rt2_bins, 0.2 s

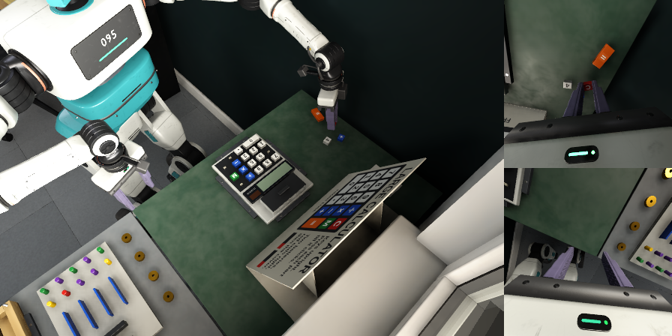R 320 -220 87, 0 0 -100, 0 -100 0, 70. L 663 316 38, 20 4 -98, -18 98 0, 21. Base. Camera 830 -403 905, -30 43 -85, 85 52 -3

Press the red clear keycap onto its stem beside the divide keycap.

0 128 128 128 128 128 128 116 121 109 145 128 128 121 255 128 128 128
